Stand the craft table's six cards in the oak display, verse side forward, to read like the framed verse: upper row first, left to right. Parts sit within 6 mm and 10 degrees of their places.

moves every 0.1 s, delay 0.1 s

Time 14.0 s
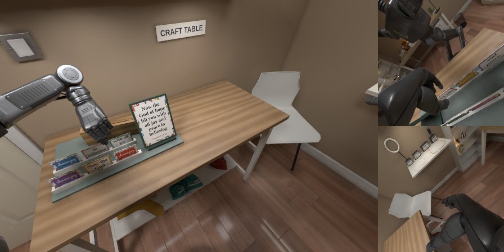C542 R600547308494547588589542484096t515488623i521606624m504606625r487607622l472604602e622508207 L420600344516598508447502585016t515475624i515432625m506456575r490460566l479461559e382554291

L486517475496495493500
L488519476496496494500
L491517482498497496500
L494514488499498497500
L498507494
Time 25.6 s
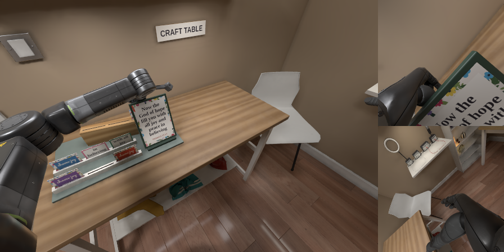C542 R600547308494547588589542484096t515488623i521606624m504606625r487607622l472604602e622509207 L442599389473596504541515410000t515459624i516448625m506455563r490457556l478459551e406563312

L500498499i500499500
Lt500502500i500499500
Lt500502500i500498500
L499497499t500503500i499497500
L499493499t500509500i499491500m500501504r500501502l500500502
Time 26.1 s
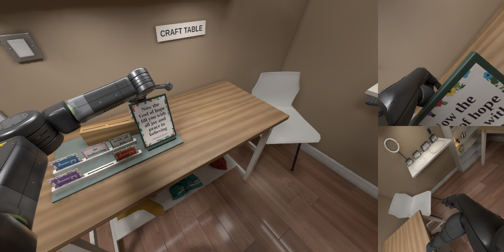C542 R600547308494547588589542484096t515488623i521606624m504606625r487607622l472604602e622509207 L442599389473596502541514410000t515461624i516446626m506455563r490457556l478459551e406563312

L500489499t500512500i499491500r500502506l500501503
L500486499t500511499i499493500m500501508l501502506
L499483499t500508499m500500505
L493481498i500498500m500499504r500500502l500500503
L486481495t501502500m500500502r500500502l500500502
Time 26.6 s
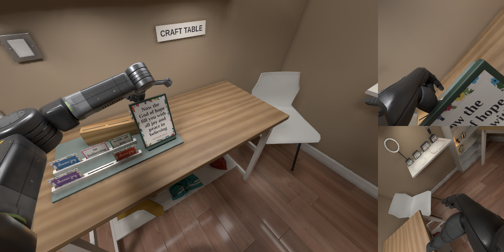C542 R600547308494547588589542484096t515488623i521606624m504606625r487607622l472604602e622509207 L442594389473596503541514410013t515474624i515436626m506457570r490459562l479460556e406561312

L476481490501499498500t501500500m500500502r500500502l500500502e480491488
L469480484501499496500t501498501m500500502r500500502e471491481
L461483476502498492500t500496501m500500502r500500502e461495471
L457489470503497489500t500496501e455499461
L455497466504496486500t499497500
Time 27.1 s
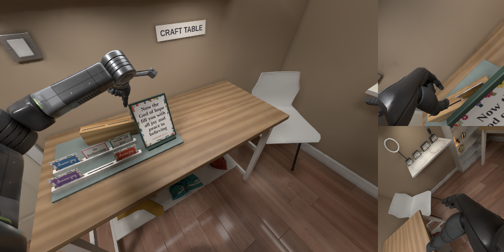C542 R600547308493547588589542484096t515488623i521606624m504606625r487607622l472604602e622509207 L429585383479598504543513411014t516474624i515435626m507456573r490459565l478460559e394557304

L457504463504496485500
L460510462504497484500
L462514462504497484500
L463517463505496484500
L464519463505496484500
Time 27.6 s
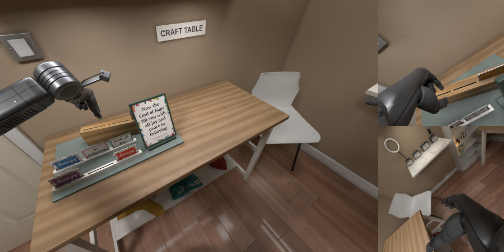C542 R600547308493547588589542484096t515488623i521606624m504606625r487607622l472604602e623509207 L409588365504599511551507414011t515471624i515435625m507456574r490459566l478460559e373557276

L464522462505496484500
L465524463505496484500e490483431
L466526464506496485500
L467526466507496485500
L469526469506497487500
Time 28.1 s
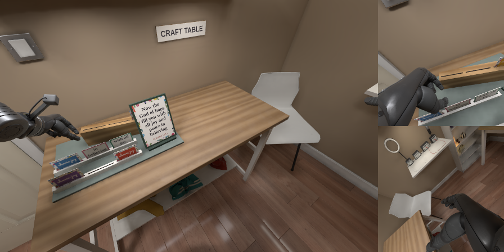C542 R600547308494547588589542484096t515488623i521606624m504606625r487607622l472604602e623509207 L392600347530593522558501419011t515471624i515435625m507456574r490459566l478460559e365549242

L472524474505497488500
L478519482504498491500
L484513488503498494500
L491507494
hold
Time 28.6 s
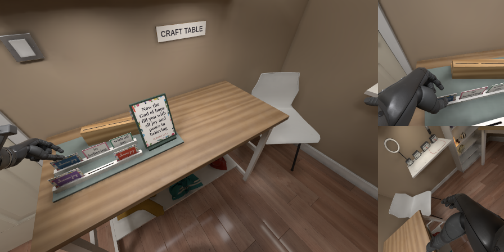C542 R600547308494547588589542484096t515488623i521606624m504606625r487607622l472604602e623509208 L380610335545583532562496422011t515471624i515435625m507456574r490459566l478460559e367544226

hold
L502499501500500500500
hold
L501499501
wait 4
L502500502
hold
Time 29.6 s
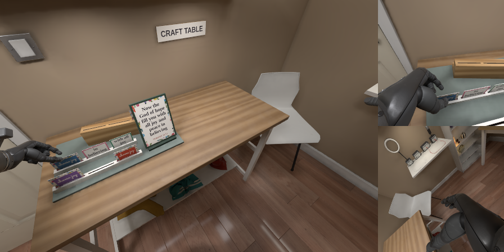C542 R600547308494547588589542484096t515488623i521606624m504606625r487607622l472604602e623509207 L379611334546583532562496422011t515471624i515435625m507456574r490459566l478460559e367544226

hold
L501499501
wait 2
L501503501t500495500i500505500
L501507500
L501510500i500506500
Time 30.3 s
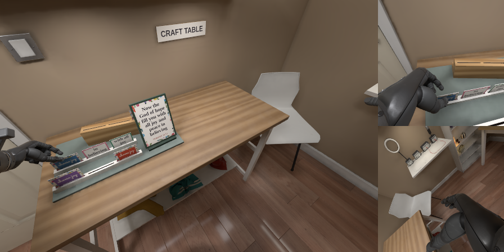C542 R600547308494547588589542484096t515488623i521606624m504606625r487607622l472604602e623509207 L379612335546583532562496422007t515469624i515437626m507456574r490459566l478460559e367544226

L501510500t500496500i500506500
L501508500t500496500i501506500
L500505500t500496500i501506500
L501503501t500495500i501506500
Lt500495500
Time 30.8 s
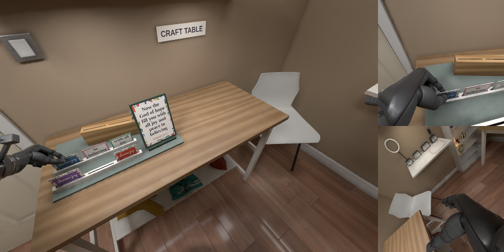C542 R600547308494547588589542484096t515488623i521606624m504606625r487607622l472604602e623509207 L379616334546583532562496422000t515463624i516446626m507456574r490459566l478460559e367545227

Lt500495500
L501498501t500497499i500504499e500503498
L501495501t501493497i501508497m500500499r500500499l501500499
L501491501t501489496i502512496m500500497r500500497l501500497
L501486500t501488495
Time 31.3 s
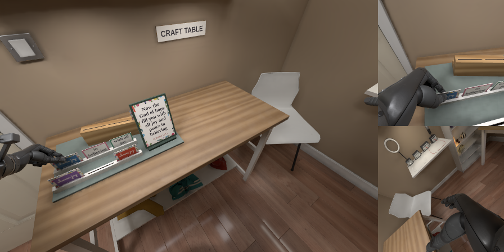C542 R600547308494547588589542484096t515488623i521606624m504606625r487607622l472604602e623509207 L379615334546583532562496422000t515461624i517449625m507456573r490459565l479460559e367546227

L501483501i502512496m500500497r500500497
L500487501m500500497r500500497l500500498
Lm500500497l500500498
Lt502488496i502509496m500500497r500500497l500500498
Lm500500497l500499498
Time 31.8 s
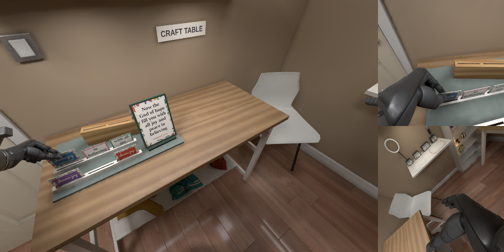C542 R600547308494547588589542484096t515488623i521606624m504606625r487607622l472604602e623509207 L379610334546583532562496422000t515462624i517451625m507456568r490460561l479460555e367545226

Lm500500497r500499497l500499498
L499494500
L496485498m500499497r500499498l500499498
L495474500
L497464507500502500500
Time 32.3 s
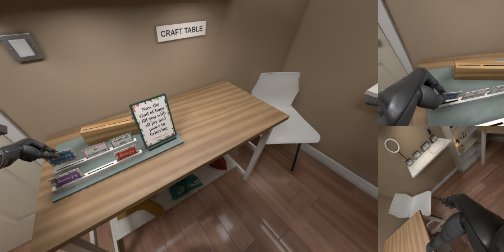C542 R600547308494547588589542484096t515488623i521606624m504606625r487607622l472604602e623509207 L378607334546583532562496422000t515462624i518452625m507456564r490459557l478459552e368544224

L505461519499503500500t502487496r499499499
L518466533499505499500
L528476542499505499500e493512540
L534485547499505499500i500507497r500499499e494515548
L537491547500505500500e497516551
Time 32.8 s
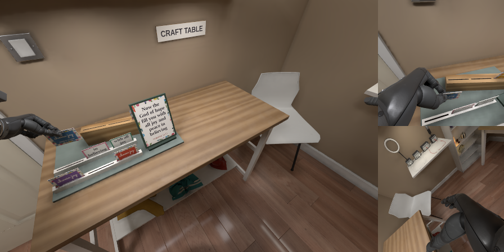C542 R600547308494547588589542484096t515488623i521606624m504606625r487607622l472604602e623508207 L384591347549583528557494418000t515462625i518452625m507455563r490458556l478458551e366545233

L539496546500505500500
L540501545500504499500
L540504544499504499500
L539507540
L537509536500502500500
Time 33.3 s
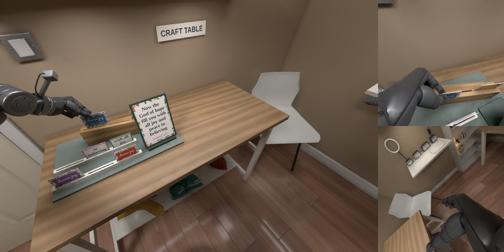C542 R600547308494547588589542484096t515488623i521606624m504606625r487607622l472604602e623509207 L404591370552583523550492414000t515463625i517452625m507455563r490457556l478458551e367553259

L532510528t503486495i501506498
L525509520500501500500
L516506512
hold
Lt502486496i501509497
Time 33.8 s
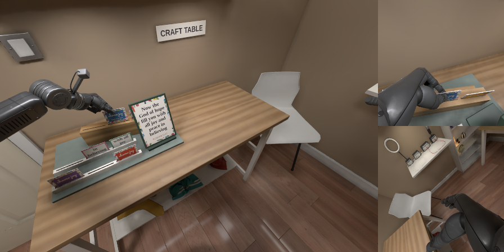C542 R600547308494547588589542484096t515488623i521606624m504606625r487607622l472604602e622508207 L416595381552582521548492413000t515461624i517450625m507455563r490457556l478458551e373560276

L500499499
hold
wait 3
L500499499
hold
hold
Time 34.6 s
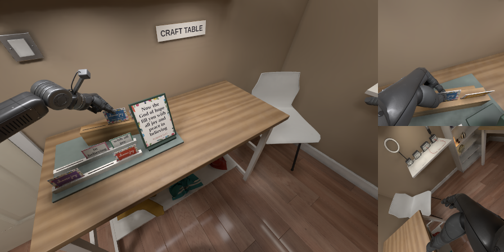C542 R600547308494547588589542484096t515488623i521606624m504606625r487607622l472604602e622509207 L416595381552582522548492413000t515460624i517449626m507455563r490457556l478458551e373560276

hold
L501499499502500501500
L501500498504499502500
L501502498504499502500
hold
L501502500
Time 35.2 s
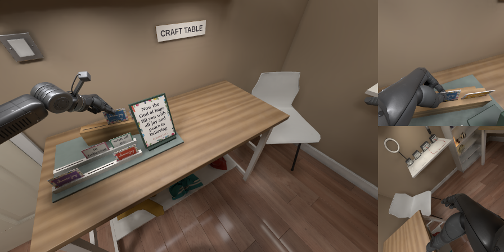C542 R600547308494547588589542484096t515488623i521606624m504606625r487607622l472604602e622509207 L416596380551583525549496413000t515460624i517449626m507455563r490457556l478458551e372559274

L501503500
L501504500
L501504500
L501504500
L501504500
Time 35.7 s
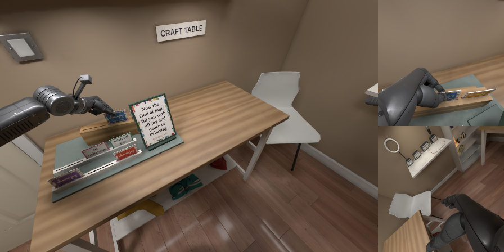C542 R600547308494547588589542484096t515488623i521606624m504606625r487607622l472604602e622509207 L416598380550583526549497413000t515460624i517449626m507455563r490457556l478458551e372560274

L500503500
hold
hold
hold
L501498499t501494498i501505498
Lt500501500i500499500
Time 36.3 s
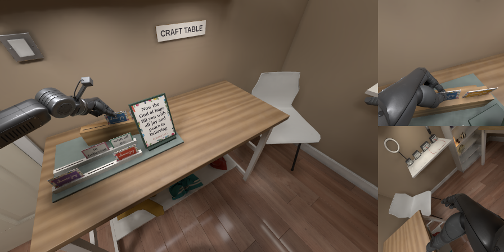C542 R600547308494547588589542484096t515488623i521606624m504606625r487607622l472604602e622509207 L416599380550583526549497413000t515460624i517449626m507455563r490457556l478458551e372560274

L501498500
Lt500502500i500499500
L501498500t501502500i500499500
L501497500t500503500i499498500
L501494500t500508500i499491500m500501504r500501504l500501503
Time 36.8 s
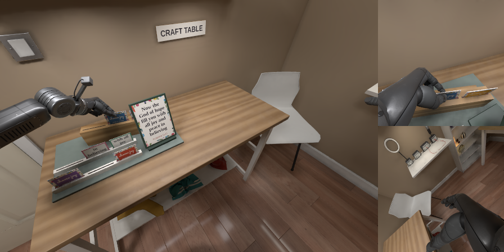C542 R600547308494547588589542484096t515488623i521606624m504606625r487607622l472604602e622509207 L416599380550583526549497413000t515463625i516446626m507455563r490457556l478458551e372560274

L500490500t500509500i499489500r500501503
L500486500t500506500m500501508r500502506l501502506
L501483499m500500505r500501504
L503482495m500499504l500500503
L506482489500499500500m500500502r500500502l500500502
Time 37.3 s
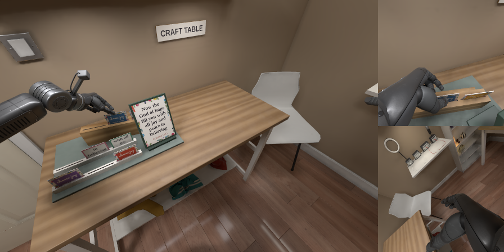C542 R600547308494547588589542484096t515488623i521606624m504606625r487607622l472604602e623509207 L417593380550582526549497413010t515471625i515435626m507456571r490459562l479461557e372559274

L511489477500497499500m499500502r500500502
L517499466500496498500m499500502r500500502
L520511459500495498500m500500502r500500502l501500501
L521520456500495498500
L520526456501494498500m500500501
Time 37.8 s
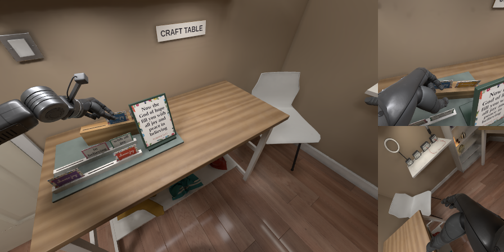C542 R600547308494547588589542484096t515488623i521606624m504606625r487607622l472604602e622509207 L423592366550581529555496416010t515471625i515435626m506456574r490459565l479461559e369556266

L520529458501495498500
L518530463500495498500
L515529469500496498500
L511525478500497498500
L507519486
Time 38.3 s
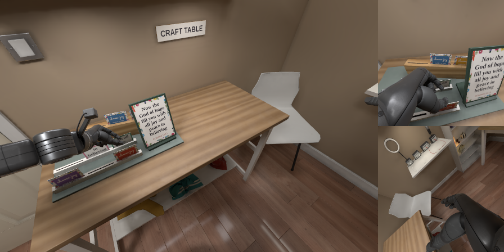C542 R600547308494547588589542484096t515488623i521606624m504606625r487607622l472604602e622509207 L432607347550579535562496421010t515471625i515435626m506456574r490459565l479461559e367553258

L504511494
hold
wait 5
L500500501
hold
hold
